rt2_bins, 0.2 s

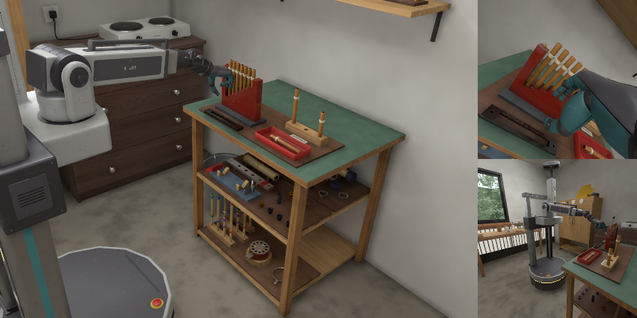R 713 90 153, 29 -1 -96, 96 -4 29, 46, tips 15 17 122, 24 78 123, 6 78 123, -8 31 78, -18 32 70. Base. Camera -367 -1175 828, 58 63 -52, 75 -67 4

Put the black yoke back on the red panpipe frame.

0 128 128 96 129 154 128 130 128 128 128 128 128 128 128 128 128 128 128 128 128 128 128 128 128 128
